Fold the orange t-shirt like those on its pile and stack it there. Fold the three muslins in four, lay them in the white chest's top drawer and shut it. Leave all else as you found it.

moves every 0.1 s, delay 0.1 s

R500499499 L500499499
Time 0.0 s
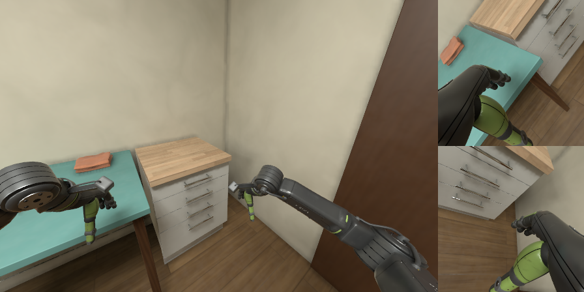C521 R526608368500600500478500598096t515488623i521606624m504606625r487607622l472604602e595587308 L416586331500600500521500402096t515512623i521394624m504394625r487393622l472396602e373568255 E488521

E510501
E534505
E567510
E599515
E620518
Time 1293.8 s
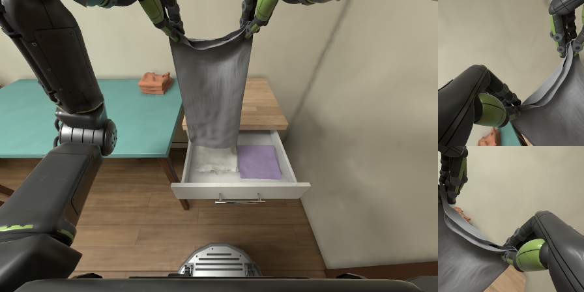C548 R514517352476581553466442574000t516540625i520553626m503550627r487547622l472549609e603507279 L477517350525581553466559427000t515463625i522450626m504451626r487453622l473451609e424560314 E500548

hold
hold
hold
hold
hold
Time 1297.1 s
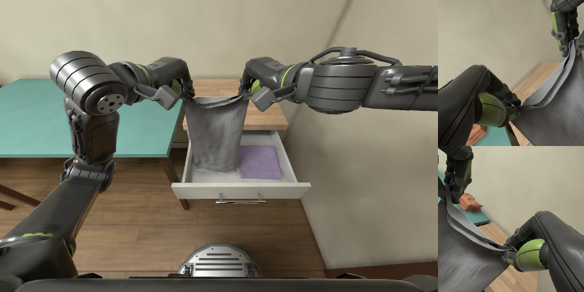C548 R516550345476583551465444575000t516540625i520553626m503550627r487547622l472549609e611521283 L479550345523583551465556425000t515463625i522450626m504451626r487453622l473451609e415586303 E500548

hold
hold
hold
hold
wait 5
R499502500 L499503500
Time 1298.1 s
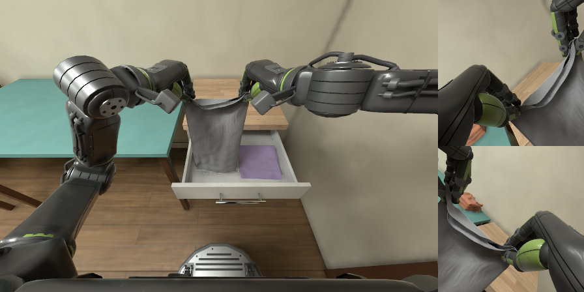C548 R516551345476583551465444575000t516540625i520553626m503550627r487547622l472549609e611521283 L479551345523583551465556425000t515463625i522450626m504451626r487453622l473451609e414587303 E500548

R499506501 L499507501
R499510503499501499500 L499511503
R499512504 L499513505
R499512506 L498512507
R499511507 L499511507
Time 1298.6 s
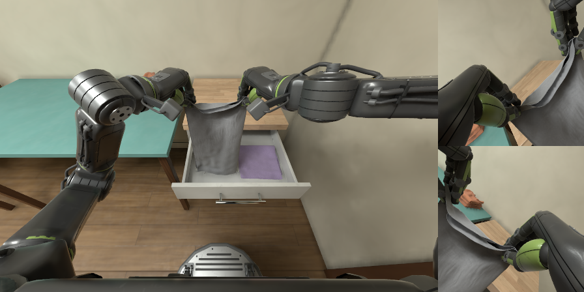C548 R516556347477583550465445576000t516540625i520553626m503550627r487547622l472549609e610523285 L479556347523583551465556425000t515463625i522450626m504451626r487453622l473451609e413591300 E500548

R500510509 L500510509
R500509510 L500509511
R500509511 L500509511
R500508512 L499509511
R500508512 L499508512
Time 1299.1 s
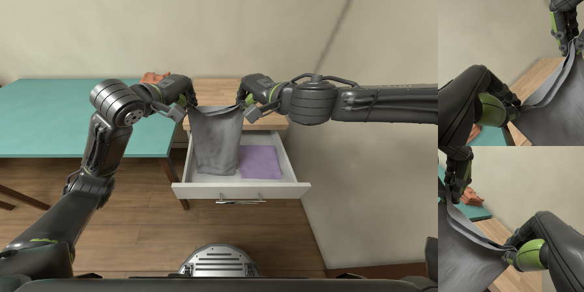C548 R516562353477583550465445576000t516540625i520553626m503550627r487547622l472549609e609527288 L479562353524583551465556425000t515463625i522450626m504451626r487453622l473451609e412595297 E500548

R500508511e497503505 L500508512
R500508512 L500508511
R500507512 L500507511
R500508511 L499508512
R500508511 L500508511
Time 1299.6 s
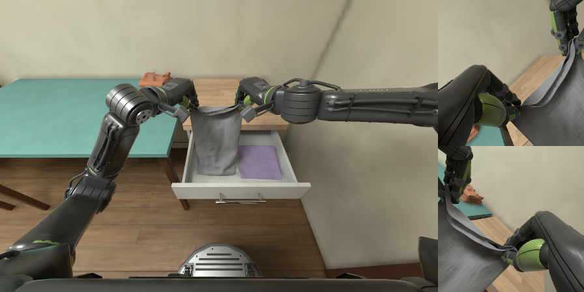C548 R516567360477583550465445576000t516540625i520553626m503550627r487547622l472549609e608530291 L479567360524583551465556425000t515463625i522450626m504451626r487453622l473451609e412598295 E500548

R500508511 L500508511501500501500
R500509511 L499509511
R500509510 L499509510500500500500
R499509510 L500509510
R500509510500500500500 L500510510499500500500
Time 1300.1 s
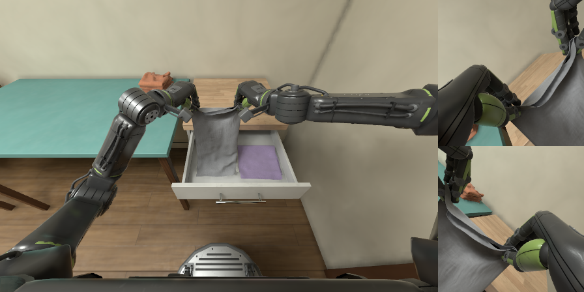C548 R516573367477583550465445576000t516540625i520553626m503550627r487547622l472549609e606534294 L479573367523583551465556425000t515463625i522450626m504451626r487453622l473451609e413599294 E500548

R500510510 L500510510
R500510510499500499500e495502505 L500510510
R500510510e495502505 L500510509500500501500
R500509509e496506505 L499510509
R500510509e496507505 L499509510500500500500
